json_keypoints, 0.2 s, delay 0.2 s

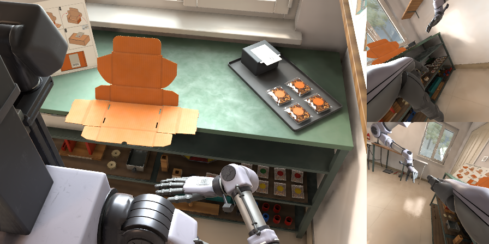R 285 -248 804, -24 35 -91, 20 93 31, 30, tips 56 104 75, 30 144 97, 5 154 102, -20 144 98, -43 118 91. L 166 143 686, 16 -37 -91, -70 60 -37, 71, tips 15 12 123, 26 -105 124, 5 -43 74, -11 -40 66, -27 -38 59. Base. Camera -263 -356 1866, 64 12 -76, 17 -99 -2
{"right": {"points": [313.3, -290.2, 912.3, 279.7, -271.8, 795.8, 289.6, -224.9, 811.2], "thumb": [55.6, 103.5, 74.5], "index": [30.3, 143.7, 96.8], "middle": [5.0, 153.9, 101.6], "ring": [-20.0, 144.2, 98.0], "little": [-43.3, 117.7, 90.7]}, "left": {"points": [146.7, 187.3, 795.8, 134.3, 170.0, 669.2, 198.3, 115.0, 703.2], "thumb": [15.4, 11.8, 123.0], "index": [25.9, -105.2, 124.3], "middle": [5.0, -43.0, 74.2], "ring": [-11.3, -40.1, 66.4], "little": [-27.0, -37.6, 59.3]}, "base": [0.0, 0.0, 0.000]}

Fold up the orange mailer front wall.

{"right": {"points": [313.2, -290.2, 912.1, 279.7, -271.6, 795.7, 289.6, -225.1, 811.0], "thumb": [56.0, 103.7, 74.3], "index": [30.1, 143.1, 97.6], "middle": [5.0, 153.4, 101.9], "ring": [-20.4, 144.3, 97.9], "little": [-44.4, 122.1, 85.2]}, "left": {"points": [146.7, 187.3, 795.6, 134.3, 170.0, 669.1, 198.3, 115.1, 703.0], "thumb": [15.2, 12.1, 123.6], "index": [26.5, -105.1, 124.3], "middle": [5.0, -43.0, 74.3], "ring": [-11.2, -40.1, 66.5], "little": [-26.9, -37.5, 58.6]}, "base": [17.0, 9.1, 0.002]}
